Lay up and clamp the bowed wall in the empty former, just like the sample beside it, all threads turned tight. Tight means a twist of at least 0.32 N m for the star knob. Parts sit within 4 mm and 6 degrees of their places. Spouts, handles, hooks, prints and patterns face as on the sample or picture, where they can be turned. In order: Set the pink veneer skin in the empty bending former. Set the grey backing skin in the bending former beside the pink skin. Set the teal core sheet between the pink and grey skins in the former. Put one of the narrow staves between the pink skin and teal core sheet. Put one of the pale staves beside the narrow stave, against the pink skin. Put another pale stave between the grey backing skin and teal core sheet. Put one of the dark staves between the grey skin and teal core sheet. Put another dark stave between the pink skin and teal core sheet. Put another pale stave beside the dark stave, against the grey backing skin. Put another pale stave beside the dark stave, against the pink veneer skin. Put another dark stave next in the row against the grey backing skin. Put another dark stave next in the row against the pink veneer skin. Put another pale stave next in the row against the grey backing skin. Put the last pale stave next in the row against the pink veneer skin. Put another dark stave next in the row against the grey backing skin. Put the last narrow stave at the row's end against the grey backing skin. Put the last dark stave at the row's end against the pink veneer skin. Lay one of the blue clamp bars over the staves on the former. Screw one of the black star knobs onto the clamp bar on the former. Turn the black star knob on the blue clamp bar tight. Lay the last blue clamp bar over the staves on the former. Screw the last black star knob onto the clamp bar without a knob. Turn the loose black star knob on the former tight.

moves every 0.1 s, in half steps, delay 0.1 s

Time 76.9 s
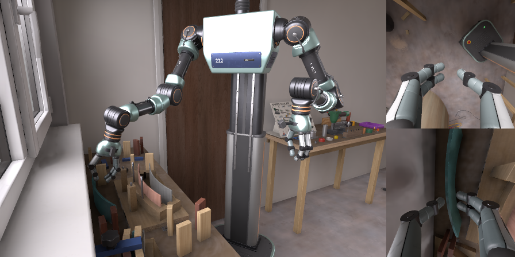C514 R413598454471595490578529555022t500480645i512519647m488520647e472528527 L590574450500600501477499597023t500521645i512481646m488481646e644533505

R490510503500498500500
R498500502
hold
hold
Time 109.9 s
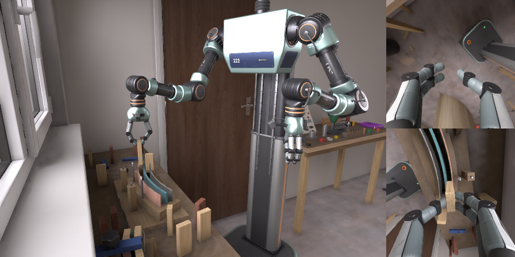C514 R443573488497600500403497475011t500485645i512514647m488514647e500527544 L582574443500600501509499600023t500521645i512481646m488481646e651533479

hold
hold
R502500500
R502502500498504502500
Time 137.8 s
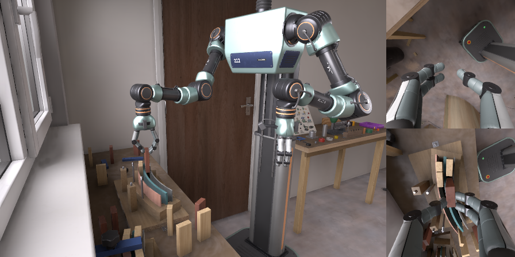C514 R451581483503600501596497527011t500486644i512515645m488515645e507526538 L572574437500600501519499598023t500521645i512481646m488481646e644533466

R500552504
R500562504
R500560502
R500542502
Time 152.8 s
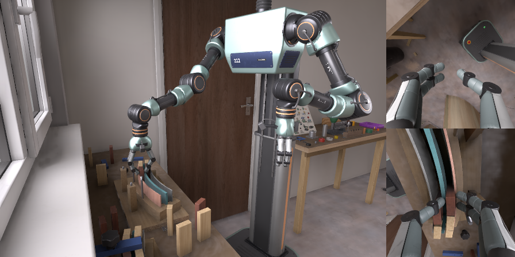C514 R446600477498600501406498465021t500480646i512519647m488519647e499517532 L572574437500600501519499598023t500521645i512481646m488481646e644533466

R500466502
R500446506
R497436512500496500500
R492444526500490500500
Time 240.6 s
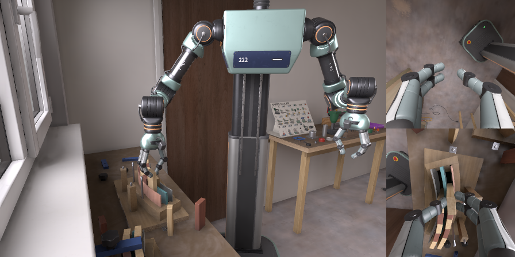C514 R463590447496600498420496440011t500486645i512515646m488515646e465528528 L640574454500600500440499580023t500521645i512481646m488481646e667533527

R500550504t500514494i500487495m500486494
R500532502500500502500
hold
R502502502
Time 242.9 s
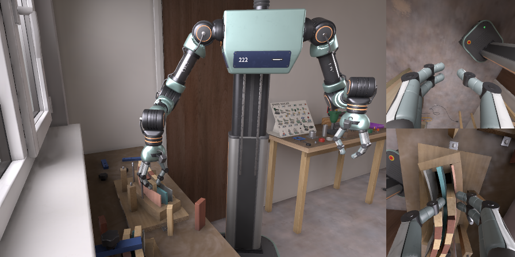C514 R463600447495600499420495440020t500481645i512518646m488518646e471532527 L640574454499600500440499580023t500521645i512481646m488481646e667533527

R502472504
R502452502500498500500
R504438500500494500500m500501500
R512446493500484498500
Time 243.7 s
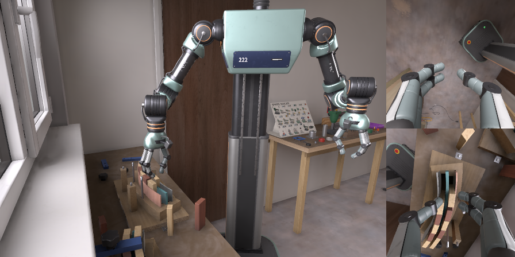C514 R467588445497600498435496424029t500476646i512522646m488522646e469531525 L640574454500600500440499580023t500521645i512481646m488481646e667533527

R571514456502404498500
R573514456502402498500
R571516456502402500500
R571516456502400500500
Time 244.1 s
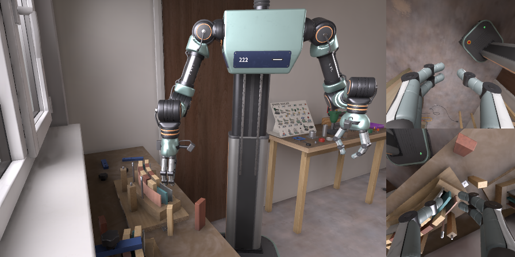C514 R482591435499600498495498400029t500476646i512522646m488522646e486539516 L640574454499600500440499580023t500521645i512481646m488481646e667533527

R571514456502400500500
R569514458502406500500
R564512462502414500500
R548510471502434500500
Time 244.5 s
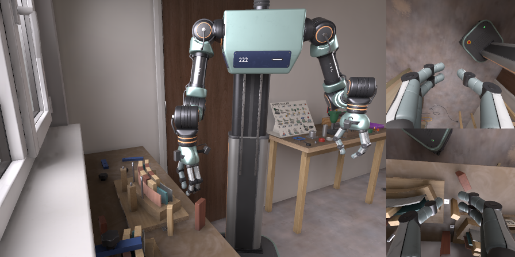C514 R496594426500600499560499420029t500476646i512522646m488522646e502541506 L640574454499600500440499580023t500521645i512481646m488481646e667533527

R529504482500456500500
R512502493500478500500
R502500500500492500500
hold
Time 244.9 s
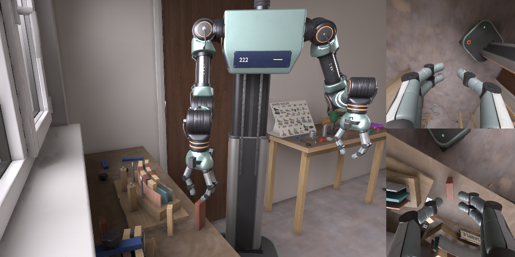C514 R504596421500600500584500445029t500476646i512522646m488522646e509540500 L641574454499600500440499580023t500521645i512481646m488481646e667533527

hold
R500504502
R500514502
R500526502
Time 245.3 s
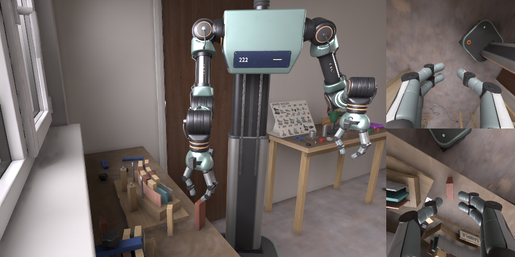C514 R504596421500600500584500446029t500476646i512522646m488522646e509540500 L640574454499600500440499580023t500521645i512481646m488481646e667533527

R500532502t500503499i500498500m500497500
R500530504t500505499
R498520502t500503500
R498510502t500505498i500497499m500497499
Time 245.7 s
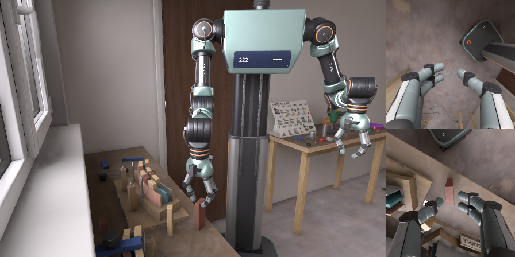C514 R504602421500600501584500446025t500478645i512521646m488521646e509540500 L640574454499600500440499580023t500521645i512481646m488481646e667533527

Rt500499500i500499500m500500501
R500498502
Rt500502501i500498501m500497501
Ri500497501m500495500
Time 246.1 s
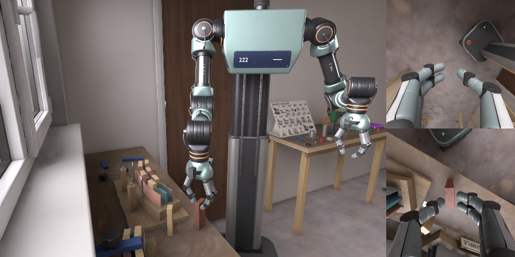C514 R503604421500600501584500446023t500480645i512519646m488520647e509540500 L640574454499600500440499580023t500521645i512481646m488481646e667533527

Ri500496500m500494499
Rt500504500i500495500m500494499
Rt500505500i500495500m500494500
Rt500499500i500495500m500499500
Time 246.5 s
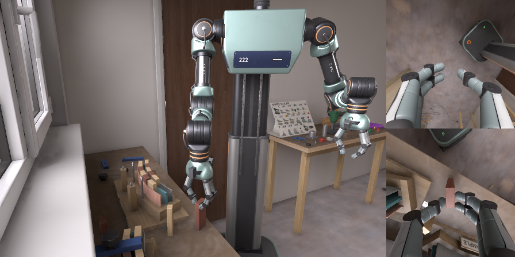C514 R503604421500600500584500446014t500483646i512515647m488514647e509540500 L640574454499600500440499580023t500521645i512481646m488481646e667533527

Rt500504499i500497499m500497499
Rt500511495i500493496m500492496
Rt500518492i500490495m500488495
Rt500518492i500489495m500488495
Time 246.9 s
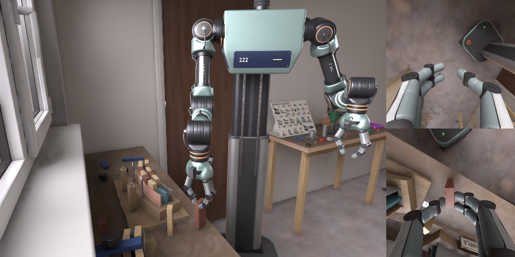C514 R504604421500600500584500446012t500484645i512514646m488513646e509540500 L640574454499600500440499580023t500521645i512481646m488481646e667533527

Ri500488496m500487495
hold
hold
R498484504498498500500i500488495
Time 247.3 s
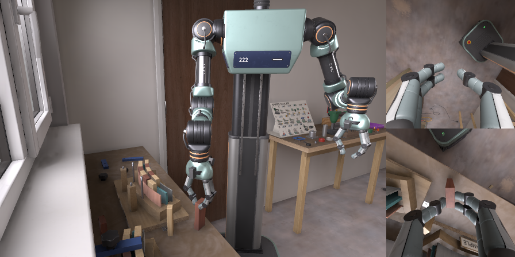C514 R504604421500600500584500446011t500485645i512514646m488513646e509540500 L640574454499600500440499580023t500521645i512481646m488481646e667533527

R494466508498494500500
R481446517500480500500
R466434528500466500500
R452422541500450498500
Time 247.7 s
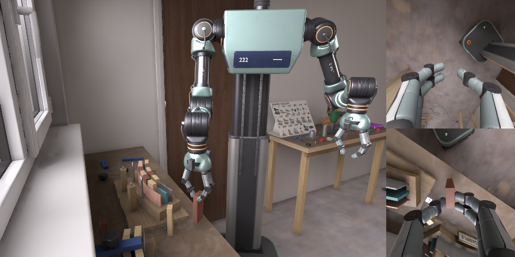C514 R501596423500600500589500454011t500485645i512514646m488513646e508541502 L641574454499600500440499580023t500521645i512481646m488481646e667533527

R441416551500438498500
R435416552500430498500
R435426552502430498500
R431444556502426498500
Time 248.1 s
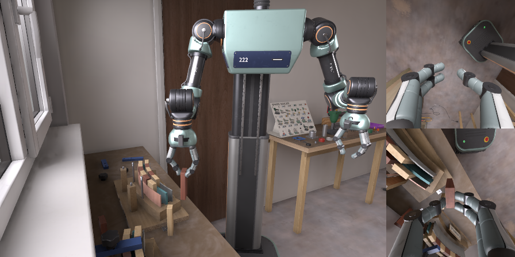C514 R489580433502600499600498496011t500485645i512514646m488513646e493540509 L640574454499600500440499580023t500521645i512481646m488481646e667533527

R426458560502422500500
R430474560502424500500
R441484551500434498500
R460500536500454498500
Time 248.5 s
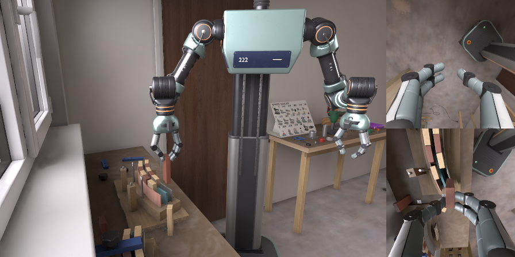C514 R475572444502600501588498547011t500485645i512514646m488513646e470532519 L640574454499600500440499580023t500521645i512481646m488481646e667533527

R475508523500472498500
R491508510
R498502504502496500500
hold
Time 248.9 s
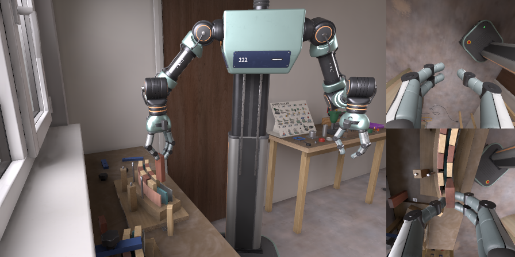C514 R470573448503600502579497562011t500485645i512514646m488513646e460525525 L640574454499600500440499580023t500521645i512481646m488481646e667533527

hold
hold
R504500500498498500500
R506502496498496502500
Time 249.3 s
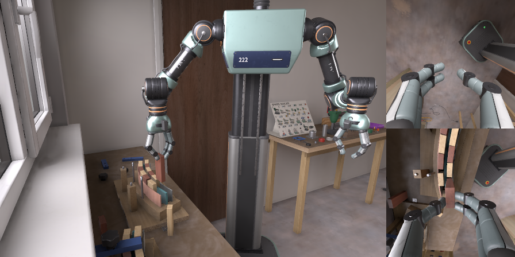C514 R470573448502600502578497562011t500485645i512514646m488513646e460525525 L640574454499600500440499580023t500521645i512481646m488481646e667533527

R508506496
R504508498
R502510500
R500510502
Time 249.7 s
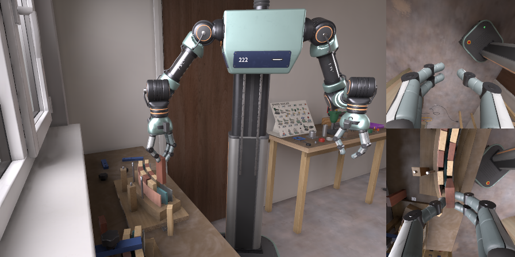C514 R471575447502600502577498564011t500485645i512514646m488513646e463527524 L640574454499600500440499580023t500521645i512481646m488481646e667533527

R500510504
R500510504
R502510502
R502510502
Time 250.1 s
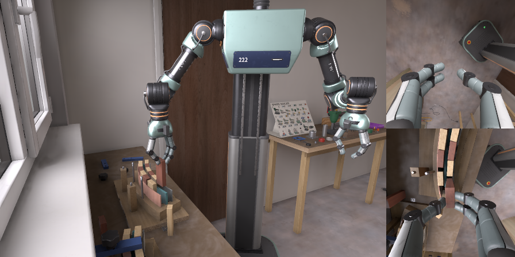C514 R471578447502600502577498564011t500485645i512514646m488513646e464528525 L640574454499600500440499580023t500521645i512481646m488481646e667533527

R502510502
R500510502
R500508502
hold
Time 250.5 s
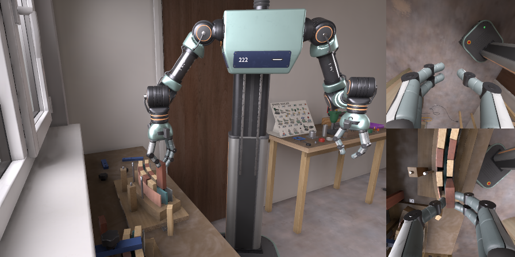C514 R471580447502600502577498564011t500485645i512514646m488513646e466529525 L640574454499600500440499580023t500521645i512481646m488481646e667533527

hold
hold
R500506502
R500516502
R502536502
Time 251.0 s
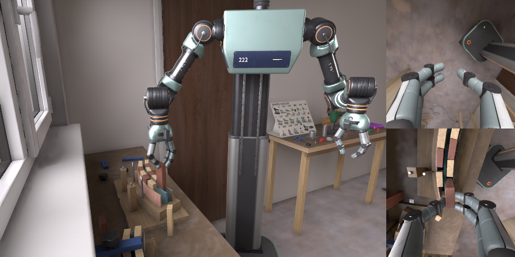C514 R471582447502600502577498564011t500485645i512514646m488513646e466530525 L640574454499600500440499580023t500521645i512481646m488481646e667533527

R502552502
R502562502
R500560502
R500544502
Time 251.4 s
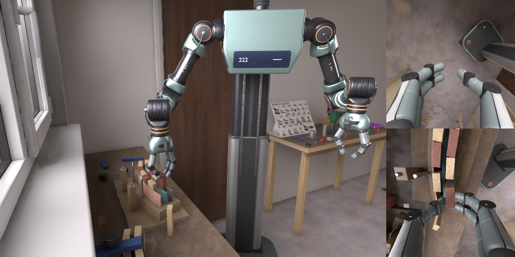C514 R471593447502600502577497563011t500485645i512514646m488513646e471533526 L640574454499600500440499580023t500521645i512481646m488481646e667533527

R500526504
R498514504
R496510506
R496506506500502500500
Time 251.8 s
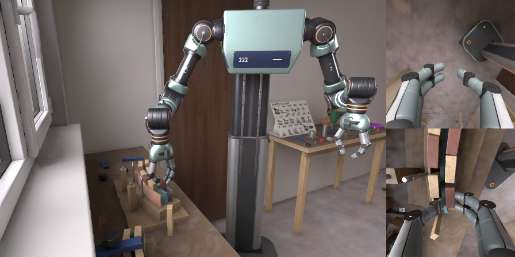C514 R471598447502600502577498564011t500485645i512514646m488513646e474535526 L640574454499600500440499580023t500521645i512481646m488481646e667533527

R500504504
R500502502
hold
hold
Rt500508497i500494498m500493497
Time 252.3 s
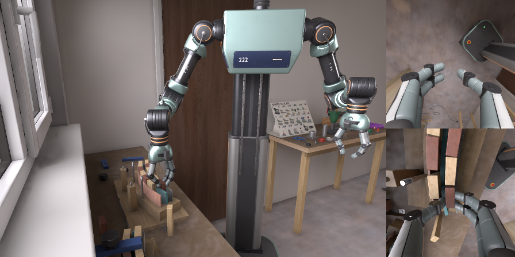C514 R471599448502600502578498563011t500485645i512514646m488513646e474534526 L640574454499600500440499580023t500521645i512481646m488481646e667533527

Rt500500499i500499500m500499500
Rt500498500i500501500m500501500
Rt500498500i500503500m500503500
Rt500498500i500504500m500504500
Rt500498500
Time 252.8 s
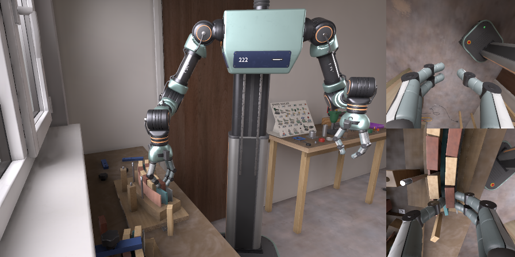C514 R471600448502600502578498563015t500483645i512515646m488515647e474535526 L640574454499600500440499580023t500521645i512481646m488481646e667533527

hold
Rm500502500
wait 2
R502486502t500499500
R502472500t500496500i500504500m500504500
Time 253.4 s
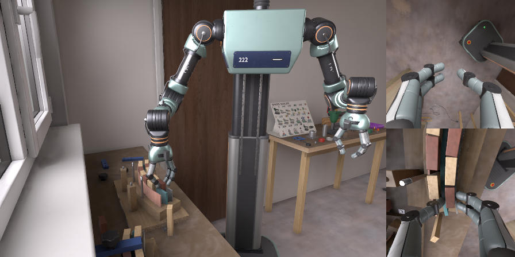C514 R471600448502600502578498563021t500481645i512518647m488519647e474535526 L640574454499600500440499580023t500521645i512481646m488481646e667533527

R502460494500504500500
R505458486500510500500
R510470469498522500500
R517488449498534500500
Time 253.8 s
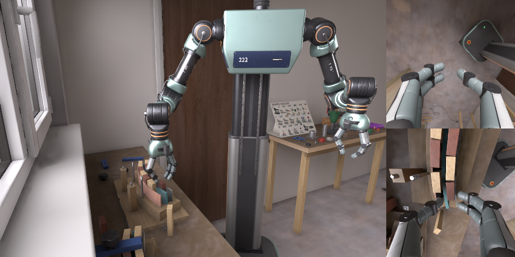C514 R471593446502600502580498561028t500477645i512522647m488522647e473534525 L640574454499600500440499580023t500521645i512481646m488481646e667533527

R525506419500552502500
R532514400500564502500
R534516396498566502500
R529514408498558502500
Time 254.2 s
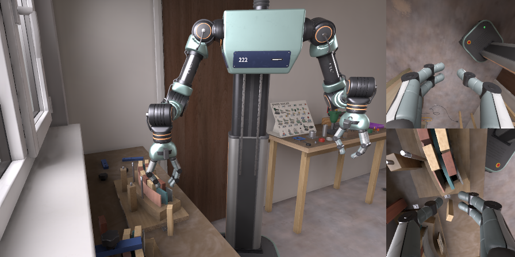C514 R476593431502600501595498531029t500477645i512522647m488523647e483537509 L640574454500600500440499580023t500521645i512481646m488481646e667533527

R522508433500544502500
R512504463500526502500
R505502486498512502500
hold
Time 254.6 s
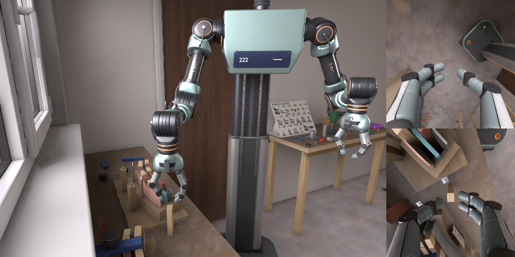C514 R481596416500600501600500499029t500477645i512522647m488523647e491536495 L640574454499600500440499580023t500521645i512481646m488481646e667533527

R500498502
hold
hold
R500504500
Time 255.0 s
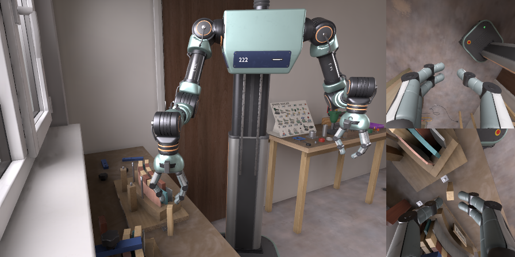C514 R481596415500600500600500497029t500477645i512522647m488523647e492536494 L640574454499600500440499580023t500521645i512481646m488481646e667533527

R500512502500502500500
R500526502
R500534502t500502500i500497500m500497500
R500528502t500504499i500497499m500496499
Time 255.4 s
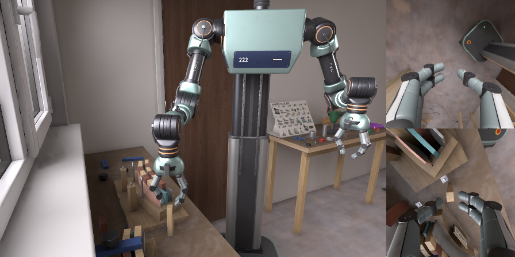C514 R481599415500600500600500496029t500477645i512522647m488523647e492536494 L640574454499600500440499580023t500521645i512481646m488481646e667533527

R500518502t500502500i500498500m500497500
R500508502t500505499i500496499m500496499
Rt500500501i500500501m500500501
Rt500504499i500496499m500496499
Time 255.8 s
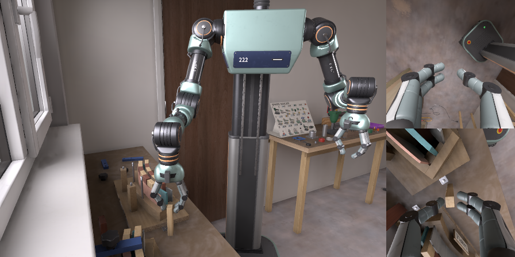C514 R481604415500600500600500496022t500480645i512519646m488519646e493536493 L640574454499600500440499580023t500521645i512481646m488481646e667533527

Rt500502501i500497501m500497501
Rt500504500i500496500m500495500
Rt500503501i500496501m500496501
Rt500504500i500495500m500495500
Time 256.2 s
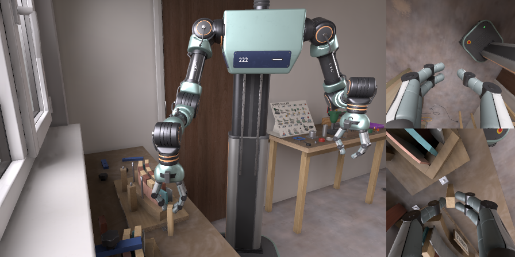C514 R481604415500600500600500496015t500483645i512516647m488515647e493536493 L640574454499600500440499580023t500521645i512481646m488481646e667533527

Rt500501500i500499500m500499500
Rt500507497i500495497m500494497
Rt500513494i500491496m500490495
Rt500517492i500487495m500486494
Rm500487495
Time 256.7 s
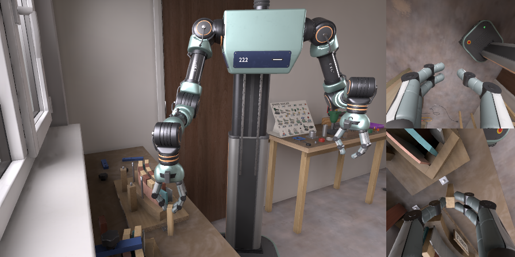C514 R481604415500600500600500496012t500485645i512514646m488514646e493536493 L640574454499600500440499580023t500521645i512481646m488481646e667533527

hold
hold
R500484504500498500500
R500466508500494500500
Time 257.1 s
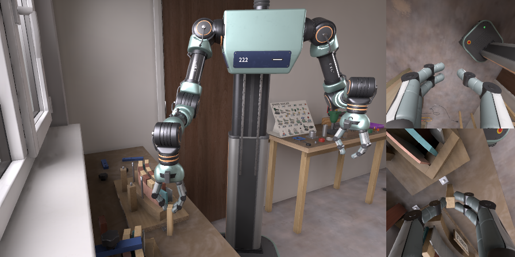C514 R481603415500600500600500496011t500485645i512514646m488514646e493536493 L640574454499600500440499580023t500521645i512481646m488481646e667533527

R495440522500484498500
R492420538500472498500
R489402553500458498500
R488400563500450498500
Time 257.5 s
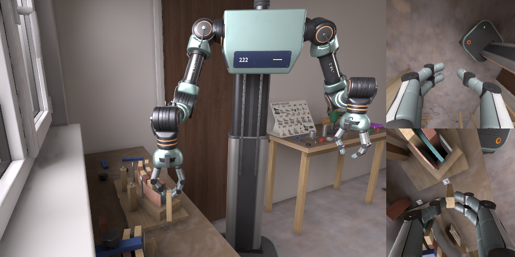C514 R480590420501600500599499511011t500485645i512514646m488514646e490537498 L640574454499600500440499580023t500521645i512481646m488481646e667533527

R488412567502446498500
R486432569502444498500
R486456567502444498500
R486474565502446498500
